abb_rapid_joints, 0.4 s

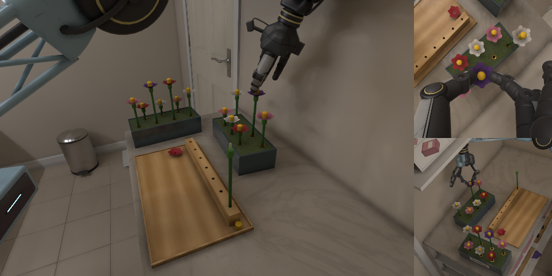R joints -6 57 39 46 -10 91 -20, 812 376 266, -28 26 -92, 62 79 3, 22, tips 0 -23 175, 30 110 168, 0 22 178, -30 109 168. Torso joints 439. Camera 543 -266 479, 13 85 -51, 98 -18 -5
MoveAbsJ [-5.9,56.5,39.1,46.4,-10.2,90.8,-19.8], vmax, fine, tool0;
g_MoveTo 21.9;
Set_thumb [0.0,-23.5,175.2];
Set_index [30.3,110.4,168.0];
Set_middle [0.0,21.7,177.6];
Set_ring [-30.3,109.0,168.2];
Set_torso [439.2];

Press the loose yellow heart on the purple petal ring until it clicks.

MoveAbsJ [-6.5,57.6,38.7,41.9,-10.4,94.0,-20.5], vmax, fine, tool0;
g_MoveTo 11.3;
Set_thumb [0.0,-17.6,175.9];
Set_index [30.3,125.1,157.0];
Set_middle [0.0,15.9,178.2];
Set_ring [-30.3,124.9,156.6];
